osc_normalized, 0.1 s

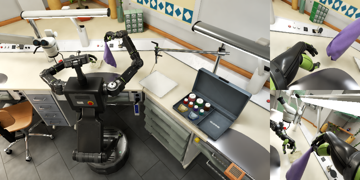R 570 -80 346, 14 51 -85, 51 70 51, 0, tips 17 55 119, 25 57 126, 5 44 119, -10 43 56, -22 42 51. L 542 74 138, -5 -85 -53, -100 6 0, 30, tips 15 -24 124, 24 -69 125, 6 -69 125, -10 -40 66, -21 -39 60. Base. Camera -938 -536 1235, 69 10 -71, 8 -99 -6

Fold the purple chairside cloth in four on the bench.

[-0.018, 0.004, -0.002, -0.013, -0.022, 0.092, 1.00, 0.000, 0.000, 0.000, 0.000, 0.000, 0.000, 0.000, 0.000, 0.000, 0.000, 0.000, 0.000, 0.000, 0.000, 0.000, -0.003, -0.001, 0.001, 0.000, 0.003, -0.005, 0.38, 0.000, 0.000, 0.000, 0.000, 0.000, 0.000, 0.000, 0.000, 0.000, 0.000, 0.000, 0.000, 0.000, 0.000, 0.000, 0.000, 0.000, 0.000]
